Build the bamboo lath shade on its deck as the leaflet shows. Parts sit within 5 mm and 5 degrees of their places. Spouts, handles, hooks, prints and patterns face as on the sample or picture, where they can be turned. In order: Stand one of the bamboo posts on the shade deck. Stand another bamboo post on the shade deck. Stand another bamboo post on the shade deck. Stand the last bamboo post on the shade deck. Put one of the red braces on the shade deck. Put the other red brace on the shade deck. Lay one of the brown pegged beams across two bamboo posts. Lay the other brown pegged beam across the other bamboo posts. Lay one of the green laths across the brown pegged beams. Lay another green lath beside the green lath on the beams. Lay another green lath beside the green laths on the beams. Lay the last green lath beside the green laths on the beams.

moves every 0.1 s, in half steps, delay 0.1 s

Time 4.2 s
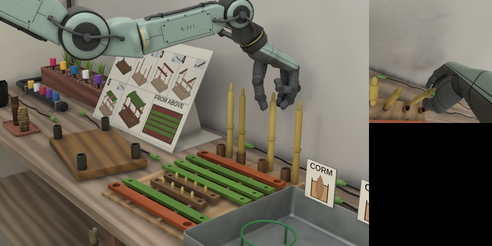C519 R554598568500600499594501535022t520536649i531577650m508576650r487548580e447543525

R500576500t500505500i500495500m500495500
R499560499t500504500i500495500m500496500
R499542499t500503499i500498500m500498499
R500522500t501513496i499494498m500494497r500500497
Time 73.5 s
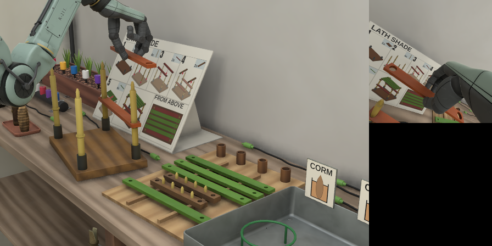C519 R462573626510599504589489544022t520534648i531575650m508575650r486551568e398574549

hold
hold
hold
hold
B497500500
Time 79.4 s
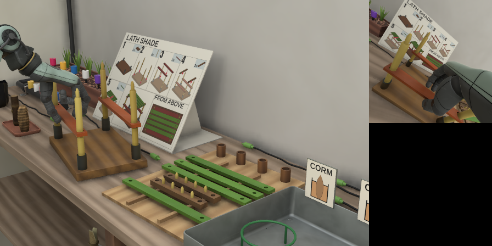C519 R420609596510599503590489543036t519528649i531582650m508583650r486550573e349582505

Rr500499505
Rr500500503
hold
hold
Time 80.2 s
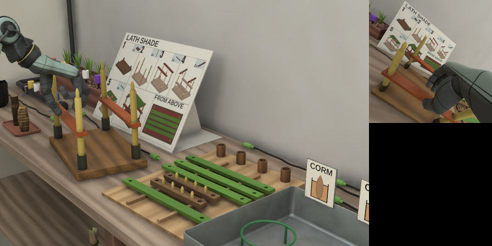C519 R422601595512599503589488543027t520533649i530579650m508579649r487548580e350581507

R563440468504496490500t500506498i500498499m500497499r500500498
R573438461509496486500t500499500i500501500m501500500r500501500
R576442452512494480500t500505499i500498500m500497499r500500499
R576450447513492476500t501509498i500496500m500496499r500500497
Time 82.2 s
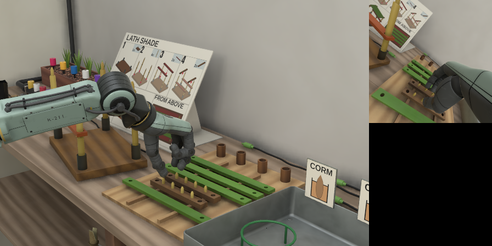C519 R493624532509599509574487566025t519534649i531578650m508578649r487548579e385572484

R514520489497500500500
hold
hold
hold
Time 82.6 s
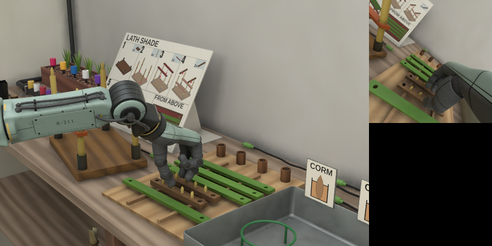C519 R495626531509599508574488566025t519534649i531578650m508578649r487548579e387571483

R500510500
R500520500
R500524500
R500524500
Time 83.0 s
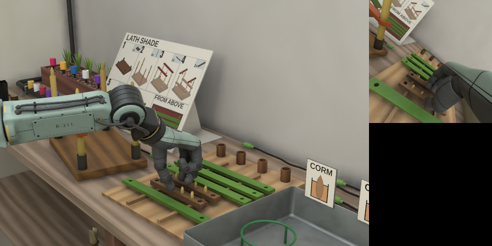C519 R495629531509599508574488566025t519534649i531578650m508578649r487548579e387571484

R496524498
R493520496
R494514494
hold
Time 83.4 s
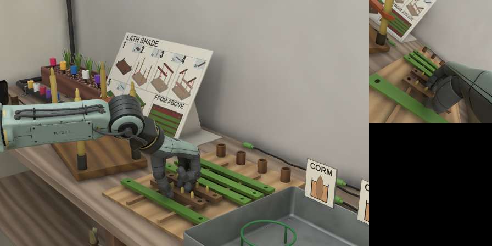C519 R494634530509599508574488566025t519534649i531578650m508578649r487548579e386572483

R500500500
hold
Rt500503500i500499500m500499500
Rt500506500i500496500m500496500
Ri500496500
Rt500501500i500495500m500495500
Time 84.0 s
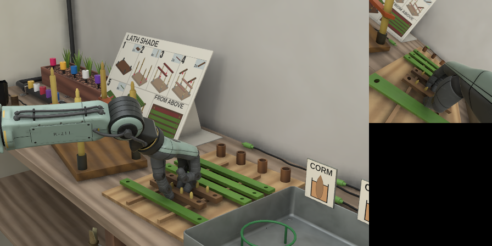C519 R494634530509599508574488566020t519537649i531576650m509576650r487548579e386572483

Rt501508498i499497499m499497499r500500499
Rt502517495i499494498m499494497r500500497
Rt503524492i498492497m499492496r500500496
Rt502522492
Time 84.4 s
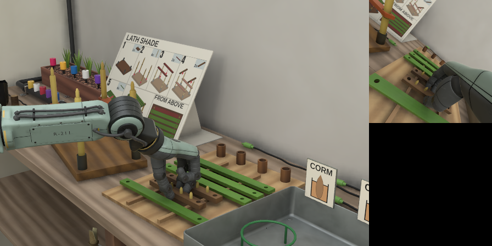C519 R494634530509599508574488566018t520538649i531575650m508575650r487549577e386572483

Rt502522493i498489497m500490496r500500497
Rr500500497
Rr500500497
Rr500501497
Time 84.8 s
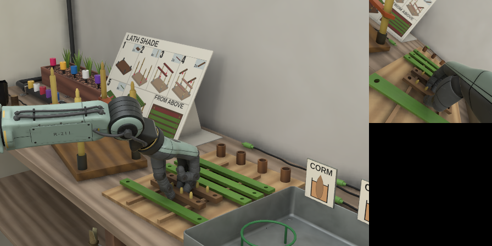C519 R494634530509599508574488566017t520539649i530575650m508575650r487549574e386572483

R500496500
R500492500r500501497
R500490500
R500488500t501521493r500501497
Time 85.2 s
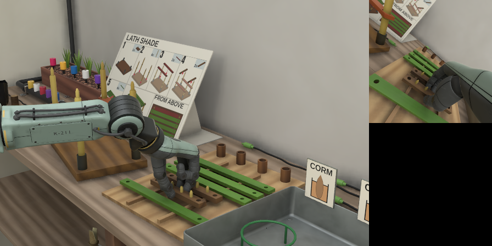C519 R494633530509599508574488566017t520539649i530575650m509575650r487550571e386572483

R499474501501498499500
R496458504
R481438515504494496500
R465426530507490493500
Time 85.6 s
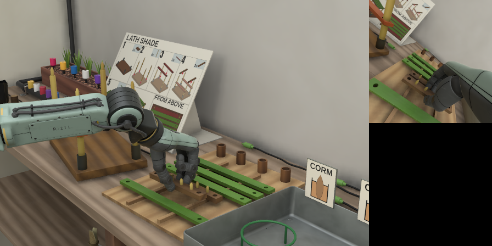C519 R493626531510599509573486567017t519539649i530575650m509575650r486551568e384573483

R454422541510486490500
R446422548513482488500
R446424551517478486500
R451426553522476485500
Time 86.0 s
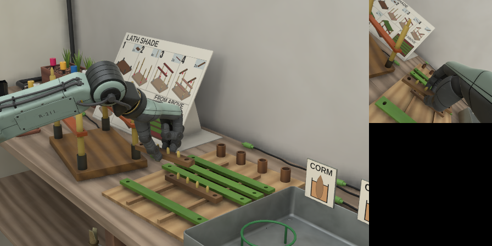C519 R485611539516597517565476572017t519539649i530575650m509575650r486551568e377577483

R456430550523476486500
R459434550522474488500
R461438551520470489500
R460440554517466492500
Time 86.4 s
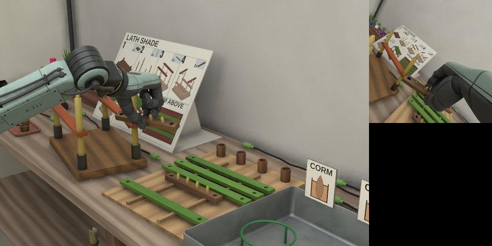C519 R474593553522590537545457578017t519539649i530575650m509575650r486551568e373580483

R462442558513464496500
R460444563508464500500
R460448565503462500500
R462452567497462503500
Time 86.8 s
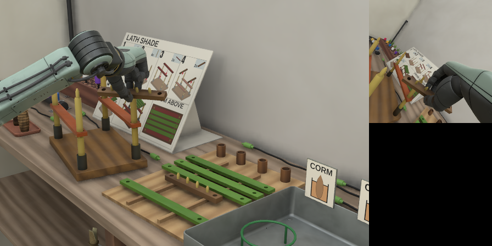C519 R464581566513586549522449583017t519539649i530575650m509575650r486551568e379575487

R461456570491464503500
R460460571487466501500
R460466571484466501500
R459470575482468501500
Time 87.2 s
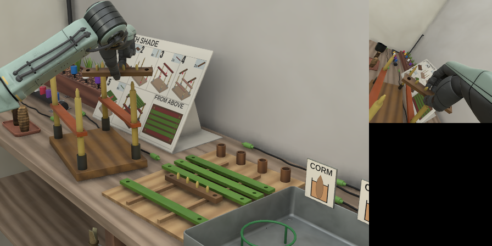C519 R455572581500590544499456590017t519539649i530575650m509575650r486551568e389566498

R454474579480468500500
R451480582480470497500
R447486589479472495500
R442490593480474494500
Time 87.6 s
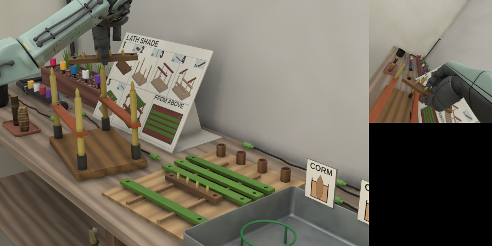C519 R446568596493595531479469593017t519539649i530575650m509575650r486551568e394556510

R441496595483478494500
R442506593486480494500
R444514589490484496500
R448518582493488496500
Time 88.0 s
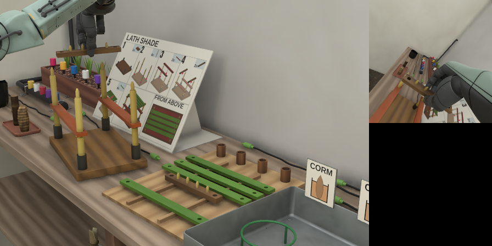C519 R432568618493599514460484590017t519539649i530575650m509575650r486551568e392541531

R459520564496492496500
R472518543497494497500
R487510521
R498502504
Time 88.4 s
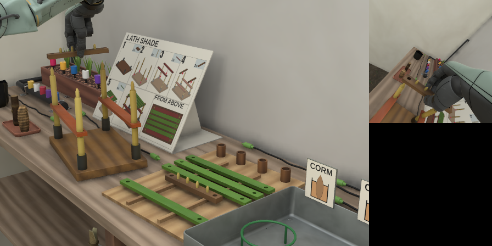C519 R424572630494599509454489588017t519539649i530575650m509575650r486551568e390536537

hold
hold
R500510500501502501500
R499524501
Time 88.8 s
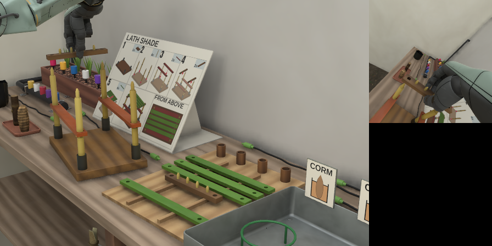C519 R424572631494599510454488588017t519539649i530575650m509575650r486551568e389536538

R499528501500504503500
R500524503
R500520500
R499516499
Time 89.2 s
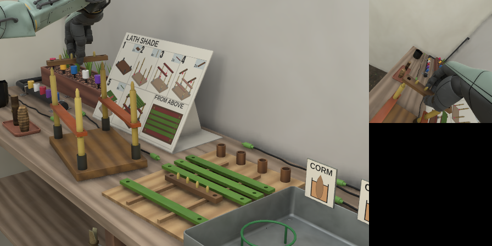C519 R423578631493599510456488589017t519539649i530575650m509575650r486551568e389537537

R499514499
R500514500
hold
hold
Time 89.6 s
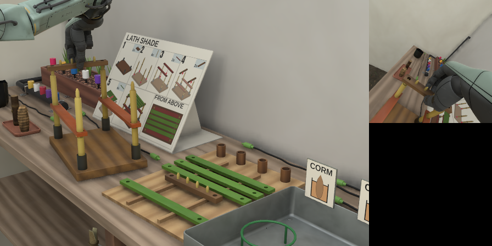C519 R423581631493599510456487589017t519539649i530575650m509575650r486551568e388538537

R500500500
hold
R500502500
R500512500
R500522500
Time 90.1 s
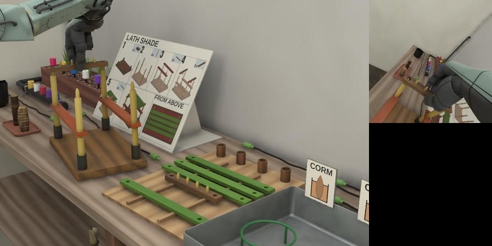C519 R423582631493599510456487589017t519539649i530575650m509575650r486551568e388538537

R500526500
R500528500499500501500
R503530500496500507500
R506524503493500510500
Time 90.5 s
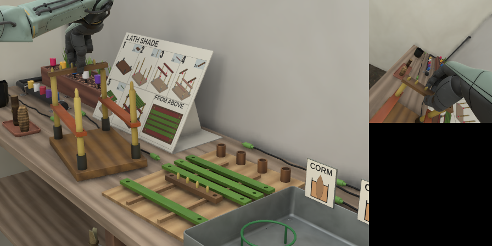C519 R423584631493599511456487589017t519539648i530575650m509575649r486551568e388538537

R503516503497500503500
R499508499502500493500
R497506497502500493500
hold
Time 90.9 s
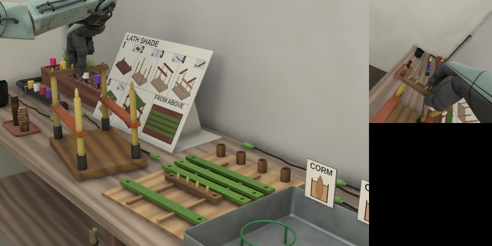C519 R423585631492599510456487589017t519539648i530575650m509575649r486551568e389537537

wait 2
R500506500t501510497i500494498m499495498r500501500
R500504500t499500500i500499500m500499500r500500501
Rt500499500i500501500m500501500r500499500
Rr500499500
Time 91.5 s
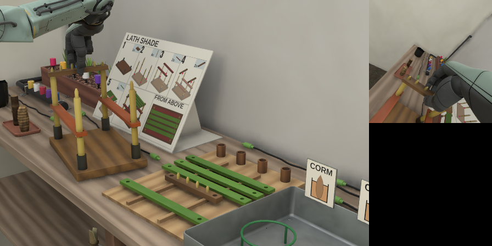C519 R423585631493599510456488589020t519537649i531576650m508576650r487551568e388538537

R501504499t500500499i500501500m500501500
Rt500499500i500501500m500501500
Rt500495500i499505500m500505500
Rt500494501i500505500m500506500r500499505
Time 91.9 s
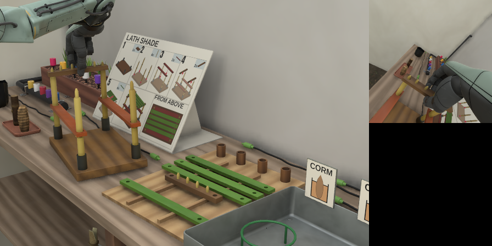C519 R423585631493599510456488589022t519536648i531578650m509578650r486550568e388538537

Rt500496500i500503500m500504500r500499506
R500496500i501500500m499500500r500499507
R500474500m500498500r500499507
R503452500
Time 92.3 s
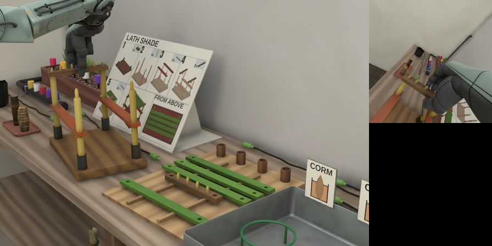C519 R423584631493599510456488589031t519532649i531581650m508582650r487549575e388538537

R513448499501502501500r500500503
R528456492503504503500
R557468482506508503500r500500501
R584478470510512504500
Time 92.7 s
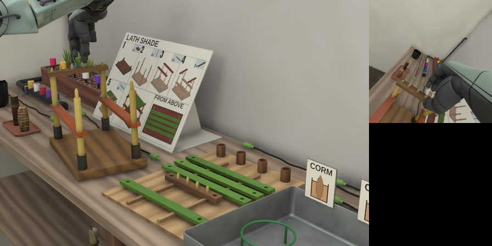C519 R428574630492599512458486590030t519532648i531581650m509581650r487548579e391535537

R597490457514516506500
R597496449517518506500
R591506441522520506500
R585512438525524506500
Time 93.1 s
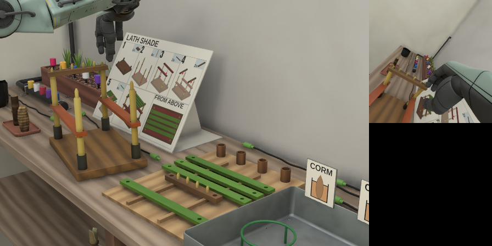C519 R451572619490596527472471592030t519532648i531581650m509581650r487548580e402533526

R577518438524526505500
R571520438523528503500
R562526438521530502500
R560526438520530500500
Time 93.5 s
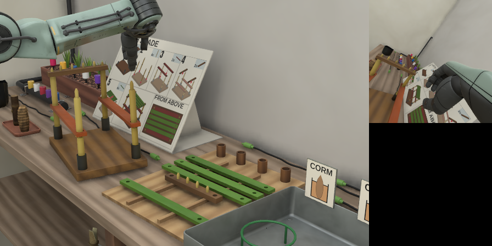C519 R466575608493590543490457590030t519532648i531581650m509581650r487548580e403541515

R555528436518532499500
R553530436514534498500
R550536436510534499500
R548536435507536499500
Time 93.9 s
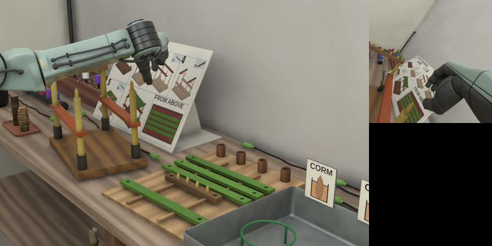C519 R480582593507584554514445582030t519532648i531581650m509581650r487548580e398557501

R546538432501536499500
R541540433494534500500
R538542433489534503500
R537546434483532505500
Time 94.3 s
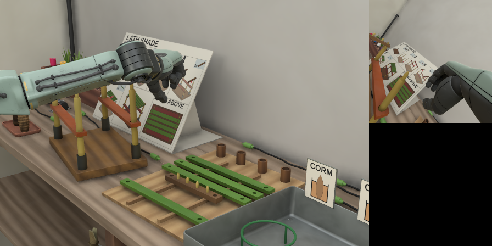C519 R490591577521585548536447577030t519532648i531581650m509581650r487548580e392565494

R534548434480530508500
R531548434478528512500
R527552436476524515500
R524556436474522516500
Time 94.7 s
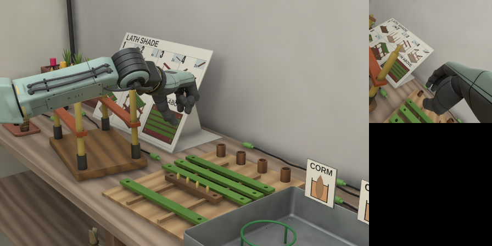C519 R497602562521593530556464574030t519532648i531581650m509581650r487548580e391566491

R520562431477520516500
R519566427480518516500
R515570428483516514500
R509568434487514510500
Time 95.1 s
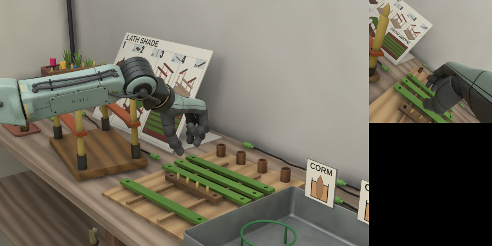C519 R501617545512598513569482570030t519532648i531581650m509581650r487548580e394564489

R508554448493510507500
R508536465496506504500
R505518482
hold
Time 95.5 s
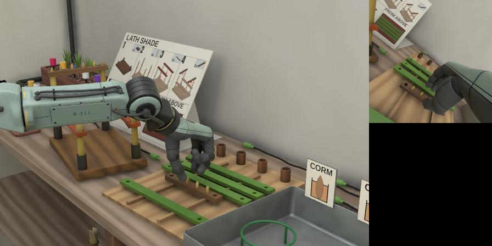C519 R502626537508599509574488567030t519532648i531581650m509581650r487548580e395564487

R501498501
hold
R500502500
R500510500
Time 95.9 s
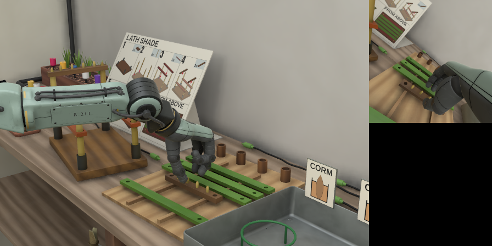C519 R502626537509599509574487567030t519532648i531581650m509581650r487548580e396564487

R501520501499500499500
R501522501
R500522500
R500522500
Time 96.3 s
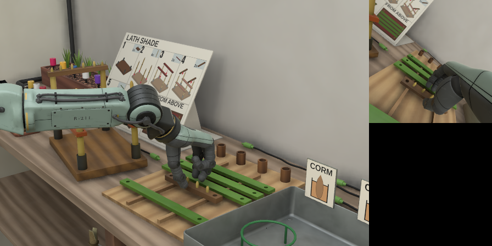C519 R503631537509599508573488567030t519532648i531581650m509581650r487548580e396563487

R500520500
R499514499
hold
hold
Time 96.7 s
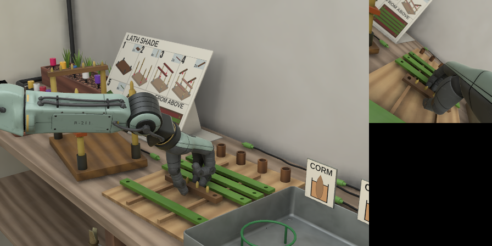C519 R503634537510599508573487567030t519532648i531581650m509581650r487548580e397562487

hold
Rt501503500i500495500m500497500
Rt501504500i500494500m500495500
Rt500504500i500493499
Rt500504500i500493499m500495500
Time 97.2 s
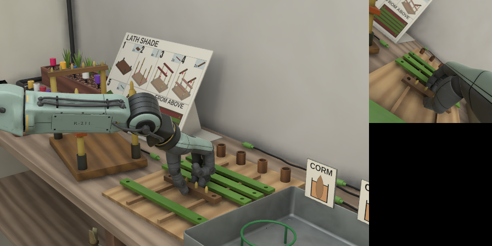C519 R503634537510599508573487567022t520535648i531575650m509576650r487548580e397562487

Rt500501500i500497500m500495500
Rt500499500i499500500m500498500
Rt501508498i499497499m499498499r500500499
Rt502517495i499493497m499495497r500500496
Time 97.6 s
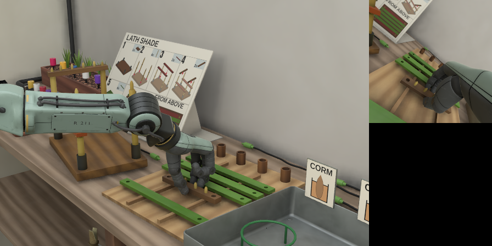C519 R503634537510599508573487567020t519534649i531574650m509574650r487548580e397562487

Rt502523493i499490497m499491496
Rt502521494r500500496
Ri498489497r500500497
Rr500500497
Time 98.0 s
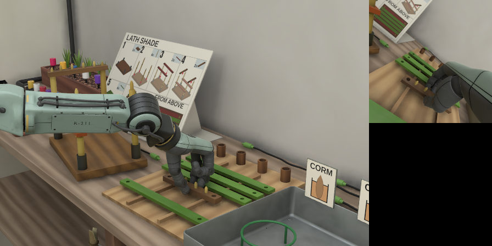C519 R503634537509599508573487567017t519538648i531573650m508574650r487548574e397562487

Rr500501497
hold
Rr500501497
R500498500
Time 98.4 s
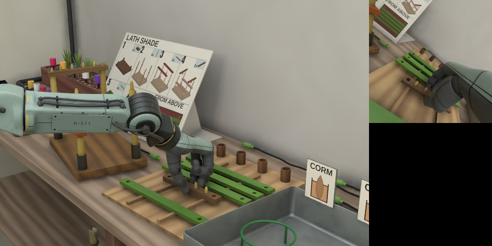C519 R503634537509599508573487567017t519537648i531573650m508574650r487549571e397562487

R501494501r500501497
R500490500
R500490500
R499486501r500502499
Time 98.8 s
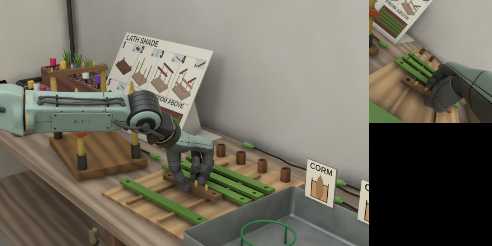C519 R503633537509599508574487567017t519537648i531573650m508574650r487550568e397563487

R499474501
R486462508500496500500
R471448519501488499500
R455440531503480497500
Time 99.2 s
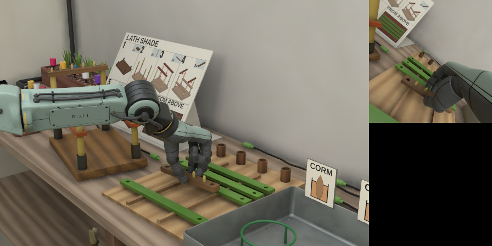C519 R501626538510599509572487568017t519537648i531573650m508574650r487552567e395564487

R444434537506474497500
R441436537506468497500
R450442534506466497500
R457448530504464499500
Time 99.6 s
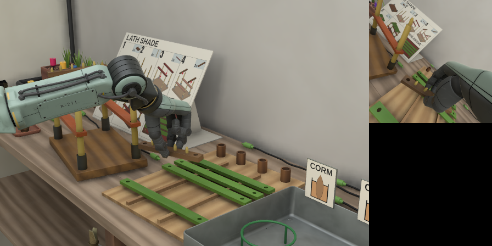C519 R489612546511598514556482581017t519537648i531573650m508574650r487552567e388570487

R463452527504464502500
R465456525504464502500
R468458522501462501500
R470458520501462501500
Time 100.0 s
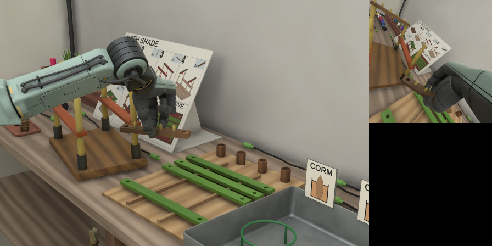C519 R479601552506598519529480594017t519537648i531573650m508574650r487552567e391567488

R471456522501464501500
R470458523500464503500
R471456525497462503500t501520494i498489496
R470454526496464501500
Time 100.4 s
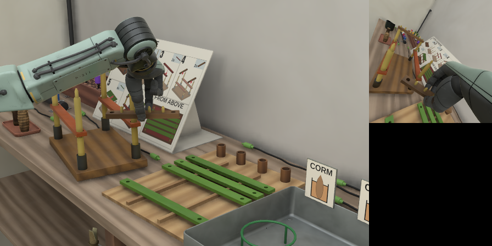C519 R473593557501598520505480598017t519537648i531573650m508574650r487552567e395563490

R465452527496464501500
R460448533496464501500
R455442537496464501500
R448442544494466500500
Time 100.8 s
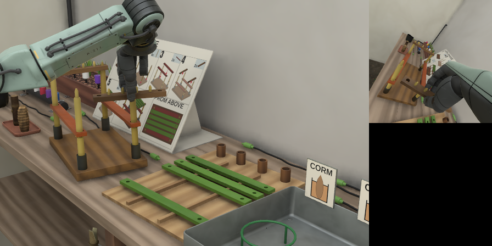C519 R464580564496599515475484596017t518537648i530572650m508574650r487552567e402554498

R442446552493472498500
R442460549494480500500
R454478538497486500500
R471494522499492501500
